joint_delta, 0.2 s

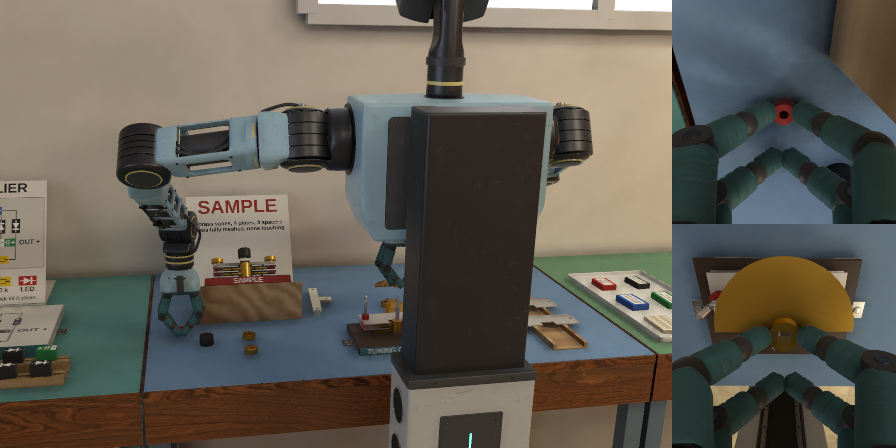R joints 68 21 -94 121 -110 89 10, 269 -2 131, -8 0 -100, 2 -100 0, 16, tips 19 -16 130, 19 16 131, -19 7 127, -19 -6 127. L joints 69 79 -108 94 -97 57 -72, 358 452 17, -9 0 -100, 0 -100 0, 10, tips 19 13 131, 19 -13 131, -19 -7 128, -19 5 128. Torso joints 757. Base. Camera -1187 434 666, 95 -19 -26, -19 -98 2

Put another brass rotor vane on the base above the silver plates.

R482479483519480500550485t500508497i500487495m500497499r500503499 L499498499497502500499490t500493497i500513495m500505498r500495498 B500500500
